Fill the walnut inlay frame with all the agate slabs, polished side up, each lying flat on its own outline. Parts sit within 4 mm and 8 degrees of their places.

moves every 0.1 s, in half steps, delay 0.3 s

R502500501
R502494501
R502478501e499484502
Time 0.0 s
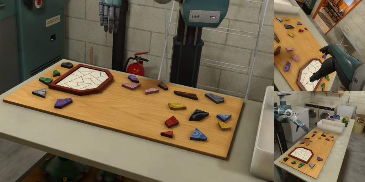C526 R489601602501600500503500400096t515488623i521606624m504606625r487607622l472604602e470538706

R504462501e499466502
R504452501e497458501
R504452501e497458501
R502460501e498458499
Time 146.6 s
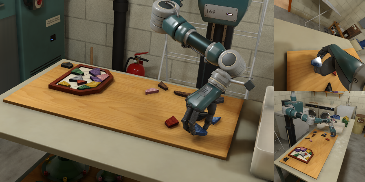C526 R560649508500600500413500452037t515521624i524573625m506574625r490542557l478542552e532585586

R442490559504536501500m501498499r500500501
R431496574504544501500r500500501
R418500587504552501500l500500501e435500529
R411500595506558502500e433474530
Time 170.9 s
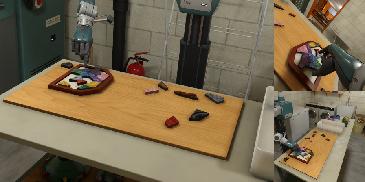C526 R461644615501597475497475403062t515495625i519600626m505544589r490540566l479539559e455569725

hold
Rt499510501i499495501
R506500500t499515501i499490501
R516500497500502500500t500516501i500489501
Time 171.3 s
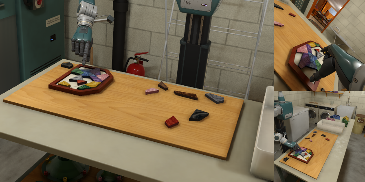C526 R461644616501597475497475403072t516488623i515605624m506544575r490540566l479539559e455569725

R532500494501504498500t500513500i500488500
R551500487503508499500t500513500i500487500
R572500480503512497500t500507500i500487500
R594498470503516497500t500506500i500494500
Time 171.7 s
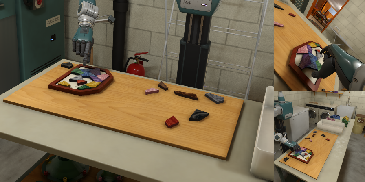C526 R464644615501597475495475403049t515505624i515593625m506544575r490540566l479539559e455569725

R611498465503520497500t500503500i500495500e482520422
R622498463505522497500t501509500i501492500m500500499r500500499e484530398
R627496460505524497500t500499500i500498500r500501500e489538374
R631502462506524496500t501507499i501491499
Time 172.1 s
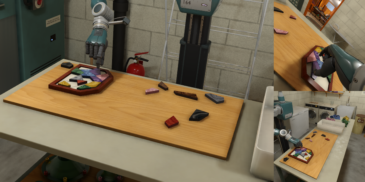C526 R482645609501598478484479404034t515513624i515581625m506544575r490540566l479539559e452573713

R629500461505524497500t500497500i500502500r500500501
R629500461507522498500
R631500462507522498500
R631500462507524498500
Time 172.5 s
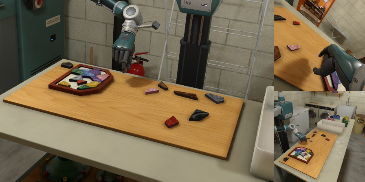C526 R509645601500598482467483407025t516518624i516574625m506544574r490541566l479539559e453583683

R631500462509524499500e602536346
R631500462509522497500e616494349
R631500462507522498500e626458357
R629498461506522500500e634458378
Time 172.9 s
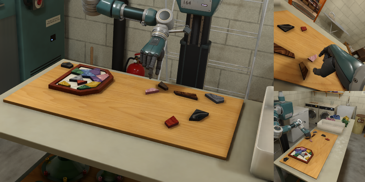C526 R536645592500599487451489413031t515515624i515578625m506544574r490540566l479539559e470594648

R628498463508522501500e636488410
R623500465509520499500e632512439
R614504469507518498500e623520459
R596510471505516497500e606518474
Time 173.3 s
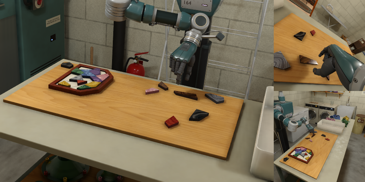C526 R563645584499600494438494422031t515515624i515578625m506544574r490540566l479539559e498589622

R575514479503512499500e585516486
R551518486503508499500
R528520492
R511518497500502500500
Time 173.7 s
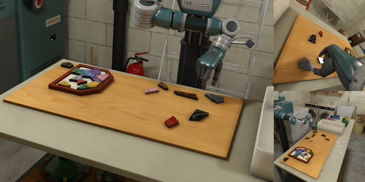C526 R584647578499600499429498430031t515515624i515578625m506544574r490540566l479539559e522592616

R504514501
hold
hold
R499500502
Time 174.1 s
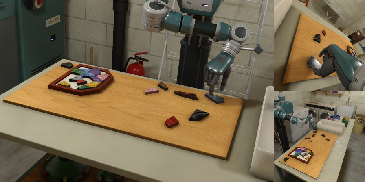C526 R588651577499600500427499432031t515515624i515578625m506544574r490540566l479539559e527594616

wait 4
R499498502
R497500503
hold
R499500502
hold
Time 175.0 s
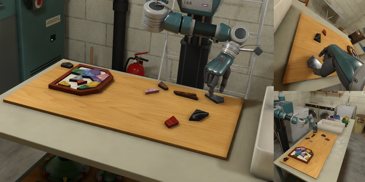C526 R587651577499600499427499432031t515515624i515578625m506544574r490540566l479539559e526594616

hold
R503504503501500498500
R503510503
R503518503
R503520503500498500500t500503500i500498500
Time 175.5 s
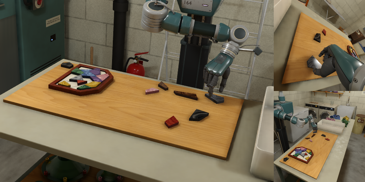C526 R587651577500600499427499431031t515515624i515578625m506544574r490540566l479539559e526595616

R503518503t500504500i500497500r500500499
R501512503t500506500i500495500m500500498r500500497l500500498
R501506503t500501500i499500500m500500501r500500499l500500501
Rt500504500i500496500m500500499r500500499l500500499
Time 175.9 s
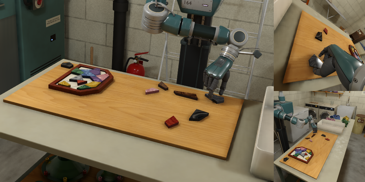C526 R588655577500600500428500431029t515517624i515577625m506544574r490540566l479539559e527596617

Rt500499500i500501500m500500501r500500502l500500501
Rt500504500i500495500m500500501
Rt500504500i500495500
hold
Rt500502499i500498499r500500499
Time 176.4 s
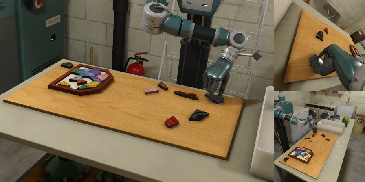C526 R588656577500600500428500431023t515520624i515574625m506543574r490540566l479539559e527596617

Rt500504499i500496499m500500497r500500497l500500498
Rt500506499i500495499
Rm500500497r500500497l501500497
Rm500500497r500500497
hold
Rm500500497r500501498l500501498
hold
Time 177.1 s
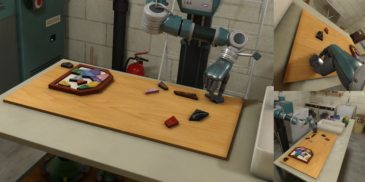C526 R588656577500600500428500431022t515522624i515573625m506544570r490540562l479539556e527596617

R499496502
R499492502
R499482502
R501470503
R497460503500504500500
R487458506500508500500
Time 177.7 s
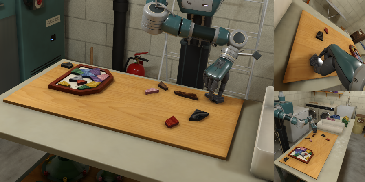C526 R588655577500600500428500431022t515522624i515573625m506543568r490541561l479540554e526596616

R470464513500516500500e480498502
R451474521500528500500e466502506
R427486530500542500500e451480502
R403494537498554499500e435448499
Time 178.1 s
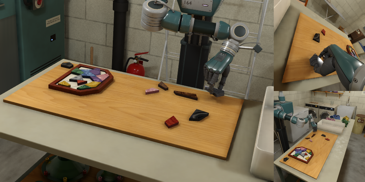C526 R586647578500600500425500434022t515522624i515573625m506543568r490541561l479540554e524593616

R384496543498564499500e425440504
R372498548498570499500e417448514
R367500550498574499500e412446523
R366500552500576500500e410434531
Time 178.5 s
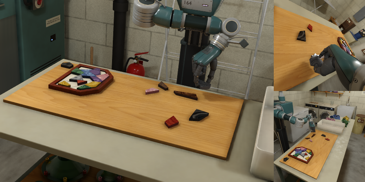C526 R569645584501600498408500462022t515522624i515573625m506543568r490541561l479540554e511585617

R366498552500576500500e414420537
R366498552499576497500
R366498552499576497500
R366500552499576497500
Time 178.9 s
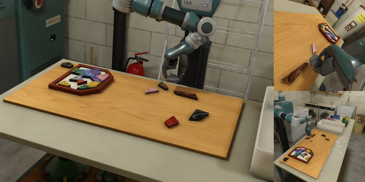C526 R541645595500600497401501514022t515522624i515573625m506543568r490541561l479540554e492572623

R369500551499574497500
R371500552499574497500
R371498552499574497500
R372498550499574497500t499504499i501494499
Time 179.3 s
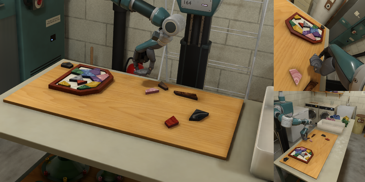C526 R512645605500600495423503564022t515522624i515573625m506543568r490541561l479540554e470571641

R376500549499570497500
R385502546499564497500
R403502539498556499500
R425506530498544499500
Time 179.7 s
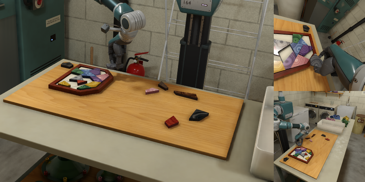C526 R484645616500600494468506595022t515521624i515573625m506543568r490541561l479540554e457571664

R449510521498530499500
R473510512500518500500
R489508507500508500500
R497504501
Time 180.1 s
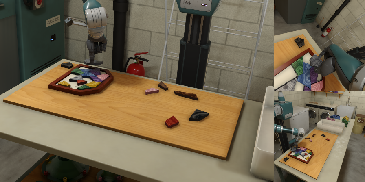C526 R464646623499600493505507600022t514521624i515572625m506543568r490541561l479540554e453571677

R502502501t501506500i501495500
R502500501499500502500
hold
hold
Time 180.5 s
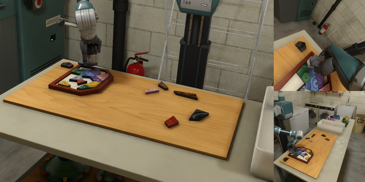C526 R461648624500600493511507599022t514521624i515572625m506543568r490541561l479540554e453572677

R504498501
hold
hold
R506498502
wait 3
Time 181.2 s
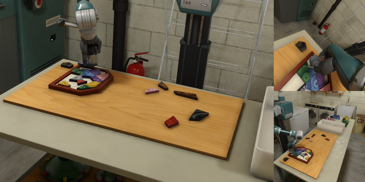C526 R461648624499600493511507599022t515522625i515573626m506543568r490541561l479540554e453572677

R501498498
R501500496501502498500
R501502496
R501502496502502501500t502505499i500495499
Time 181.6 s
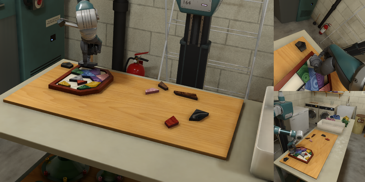C526 R461648624499600493511507599022t515522625i515573626m506543568r490541561l479540554e453572677

R501504498502502501500
R502506501
R501506503
R502506501
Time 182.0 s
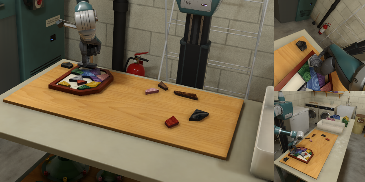C526 R461649623499600494513506599022t516522625i515573626m506543568r490541561l479540554e453573676

R502504501
R502504501
hold
R504500501t499505499
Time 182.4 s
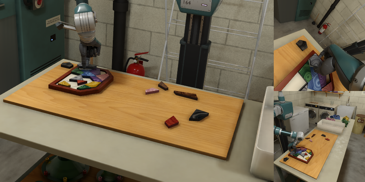C526 R461650623500600494513506599022t516522625i515573626m506543568r490541561l479540554e453573675

hold
hold
hold
Rt500502500i500497500
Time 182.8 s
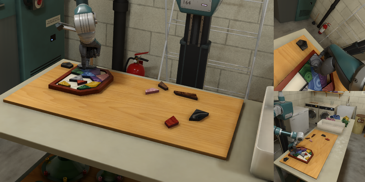C526 R461651623500600494513506599022t515522625i515573626m506543568r490541561l479540554e453574675

Rt501500500i500500501
Rt500499500i500501500
Rt500498500i500502500
Ri500502499m500500502r500500502l500500502
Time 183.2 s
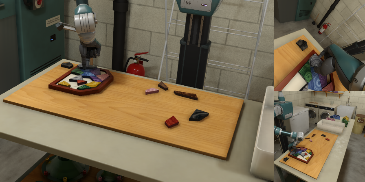C526 R461651623500600494513506599022t515521625i515573626m506543568r490541561l479540554e453574675

Rm500500504l500499503
Rm500500505r500499503
Rm500500504r500500502l500499503
Ri500499500r500500502
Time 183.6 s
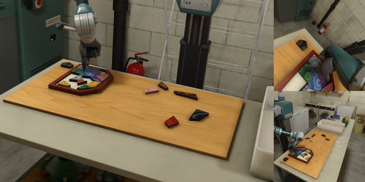C526 R461651623500600494513506599025t515519625i515575625m506543569r490541562l478540556e453574675

Ri500499500m500500502r500500502
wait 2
R502496501
R502492501r500500501
R501486503500498500500
R498482506500492500500t500497500i500502500
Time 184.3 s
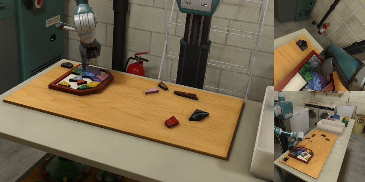C526 R461651623499600494513506599025t515519625i515575625m506543574r490540565l478539559e453573675

R483478513499464502500t500492500i500508500
R465478522501432503500t500492500i500508500
R453486528503408503500
R444496534505396504500
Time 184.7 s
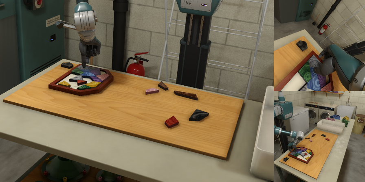C526 R460648624500600494508506600027t515518625i515575625m506543574r490540566l478539559e453572677

R440506535507390504500
R442516533507392504500e492488580
R455520527505410504500
R468518521503432503500
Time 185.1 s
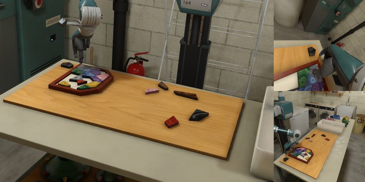C526 R449646630501600496443504582037t515511625i515583625m506543574r490540566l478539559e451569689

R484514511504462501500
R496510505502486501500
hold
hold
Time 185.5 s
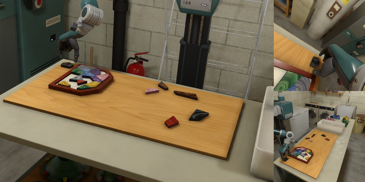C526 R440650636500600501407500536037t515511625i515583625m506543574r490540566l478539559e450569701

hold
hold
hold
hold
